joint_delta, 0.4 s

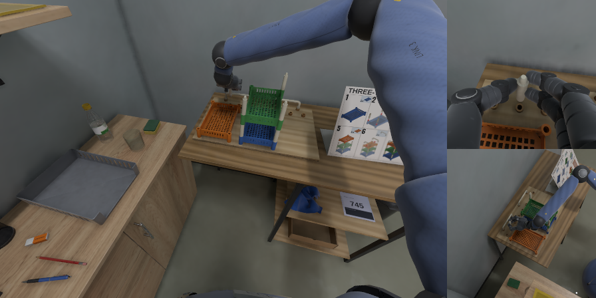R joints 107 17 -122 86 -56 -37 -100, 1071 -88 151, 80 -18 -57, -22 -98 1, 11, tips 0 -17 176, 15 16 178, -15 16 178. Torso joints 652. Base. Camera 139 -7 628, 69 -3 -72, -5 -100 0

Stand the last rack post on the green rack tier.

R567533518529499561452489t500507497i500495498m500493498 B500500500
